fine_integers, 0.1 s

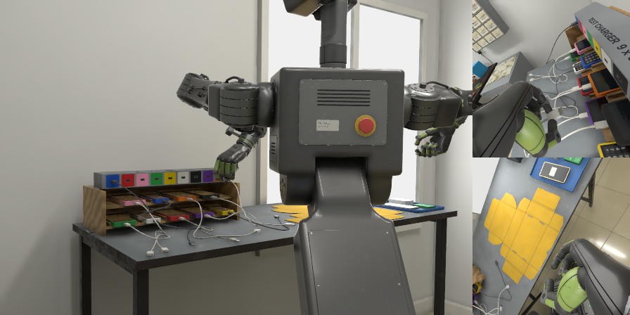R 471 -420 265, -4 91 -42, 55 -33 -77, 8, tips 17 30 107, 18 64 108, 6 44 74, -10 40 66, -21 39 59. L 457 240 149, 5 15 -99, 72 -69 -7, 3, tips 17 -33 106, 18 -58 108, 6 -45 62, -10 -43 56, -22 -42 51. Base. Camera -1055 302 303, 100 -7 -5, -7 -100 1
47101,-42014,26522,-19240,-6000,-3376,842,1730,3022,10656,1799,6366,10757,578,4363,7446,-982,4004,6615,-2140,3903,5931,45680,23988,14936,-27808,-11685,-1659,315,1742,-3322,10632,1843,-5813,10767,625,-4462,6250,-982,-4339,5593,-2181,-4206,5084,0,0,0

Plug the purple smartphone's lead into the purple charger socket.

47106,-42057,26504,-19248,-5999,-3376,852,1732,3009,10656,1750,6317,10774,569,4381,7476,-987,4004,6628,-2091,3919,5908,48167,24230,15828,-28929,-8802,-1789,0,1914,-4618,9934,2125,-4441,9987,623,-4464,6241,-991,-4358,5563,-2129,-4160,5120,-2,0,-5
